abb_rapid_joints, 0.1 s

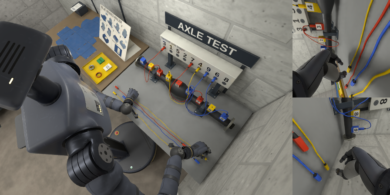R joints 13 55 -59 97 -26 -52 47, 479 -390 67, 30 -64 -71, 92 38 4, 12, tips 15 28 124, 15 66 125, 7 44 74, -10 40 66, -22 40 59. L joints -15 13 -48 98 -57 -100 48, 263 209 37, -19 72 -67, -97 -26 0, 12, tips 15 -28 124, 16 -66 126, 6 -43 74, -10 -40 66, -22 -39 59. Torso joints 914. Base. Camera 270 -334 1027, 7 42 -91, 88 -46 -14
T_ROB_R: MoveAbsJ [13.0,54.8,-59.1,97.1,-25.5,-52.4,47.4], vmax, fine, tool0;
T_ROB_R: g_MoveTo 11.8;
T_ROB_R: Set_thumb [14.8,28.1,124.4];
T_ROB_R: Set_index [15.0,66.1,125.2];
T_ROB_R: Set_middle [6.6,43.8,73.9];
T_ROB_R: Set_ring [-9.9,40.0,66.1];
T_ROB_R: Set_little [-21.6,39.6,59.4];
T_ROB_L: MoveAbsJ [-14.5,12.6,-47.9,98.4,-56.9,-99.9,48.0], vmax, fine, tool0;
T_ROB_L: g_MoveTo 11.6;
T_ROB_L: Set_thumb [15.0,-28.0,124.2];
T_ROB_L: Set_index [15.5,-65.8,125.6];
T_ROB_L: Set_middle [6.3,-43.4,74.0];
T_ROB_L: Set_ring [-9.8,-40.2,65.8];
T_ROB_L: Set_little [-21.8,-39.5,59.4];
Set_torso [913.6];
Set_base [0.0,0.0,0.0];

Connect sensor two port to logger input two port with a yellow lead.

T_ROB_R: MoveAbsJ [12.5,52.3,-60.1,93.3,-29.0,-52.5,46.7], vmax, fine, tool0;
T_ROB_R: g_MoveTo 11.7;
T_ROB_R: Set_thumb [15.5,28.3,124.4];
T_ROB_R: Set_index [15.3,65.8,125.1];
T_ROB_R: Set_middle [6.6,43.9,74.1];
T_ROB_R: Set_ring [-9.9,40.0,65.8];
T_ROB_R: Set_little [-21.4,39.6,59.4];
T_ROB_L: g_MoveTo 11.3;
T_ROB_L: Set_thumb [14.8,-27.9,124.2];
T_ROB_L: Set_index [15.9,-65.3,125.6];
T_ROB_L: Set_middle [6.3,-43.5,74.2];
T_ROB_L: Set_ring [-9.9,-40.2,65.3];
T_ROB_L: Set_little [-21.6,-39.5,59.4];
